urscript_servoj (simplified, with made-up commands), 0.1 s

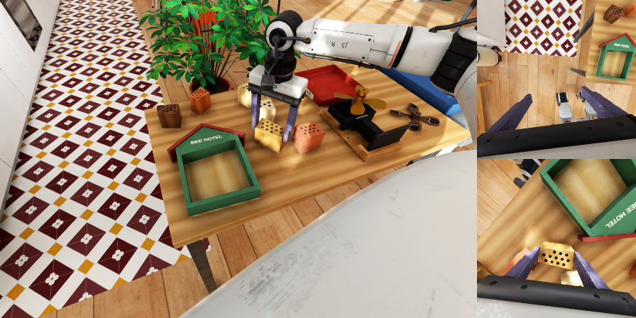R joints 78 62 -84 89 -95 86 -87, 482 -389 820, -1 0 -100, 91 41 -1, 86. L joints 125 34 -97 91 -60 102 -122, 438 162 1099, 0 0 -100, 0 -100 0, 128. Torso joints 307. Base. Head -34 50. Camera 134 -43 1271, 53 -36 -77, -56 -83 0
right: servoj([1.3698, 1.0894, -1.4614, 1.5604, -1.6569, 1.5079, -1.5255])
right: rq_move(84)
left: servoj([2.1892, 0.5993, -1.6985, 1.5900, -1.0540, 1.7837, -2.1277])
left: rq_move(0)
set_torso([0.307])
set_base([0.000, 0.000, 0.0000])
set_head([-0.5963, 0.8759])

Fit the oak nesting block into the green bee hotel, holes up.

right: rq_move(164)
